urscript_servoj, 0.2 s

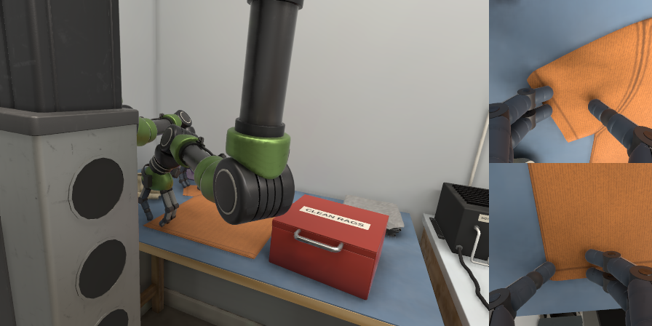R joints -54 -5 102 24 -65 140, 292 134 23, 0 0 -100, -1 -100 0, 34, tips 0 -26 145, 12 25 147, -12 25 146. L joints 6 20 71 40 -95 85, 584 203 23, 0 0 -100, -1 -100 0, 40, tips 0 29 145, 12 -28 147, -12 -28 147. Torso joints 678. Base. Camera -326 -361 397, 90 36 -25, 39 -92 7
servoj([-0.9360, -0.0789, 1.7716, 0.4259, -1.1298, 2.4467]) # right
rq_move(187) # right
set_thumb([0.000, -0.026, 0.145]) # right
set_index([0.012, 0.025, 0.147]) # right
set_middle([-0.012, 0.025, 0.146]) # right
servoj([0.1025, 0.3470, 1.2400, 0.6913, -1.6576, 1.4909]) # left
rq_move(175) # left
set_thumb([0.000, 0.029, 0.145]) # left
set_index([0.012, -0.028, 0.147]) # left
set_middle([-0.012, -0.028, 0.147]) # left
set_torso([0.678])
set_base([0.000, 0.000, 0.0000])

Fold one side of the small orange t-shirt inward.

servoj([-0.9371, -0.0780, 1.7588, 0.4277, -1.1184, 2.4426]) # right
rq_move(186) # right
set_index([0.012, 0.026, 0.146]) # right
servoj([0.1017, 0.3476, 1.2273, 0.6909, -1.6479, 1.4837]) # left
rq_move(174) # left
